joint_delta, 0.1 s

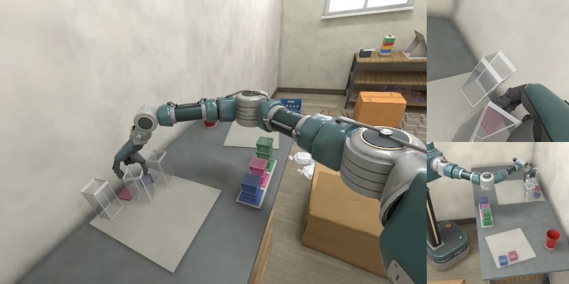R joints 84 70 -80 70 87 -56 3, 623 -482 136, 0 4 -100, 100 -3 0, 62, tips 15 9 124, 24 86 125, 6 87 125, -10 40 66, -22 39 59. Torso joints 609. Base. Camera 339 59 577, -2 -83 -56, -99 11 -13

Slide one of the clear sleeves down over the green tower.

R500500500500500500500483t500502501i500498500m500496500r500500500l500501500
